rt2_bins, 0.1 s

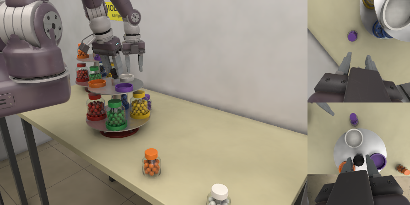R 354 38 245, 27 12 -96, 40 -92 0, 42. L 515 166 194, 1 0 -100, -93 37 -1, 44. Base. Camera -46 -817 493, 52 77 -38, 83 -56 -2

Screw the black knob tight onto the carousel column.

0 128 128 128 123 136 133 141 128 128 128 128 128 128 134 128 128 128
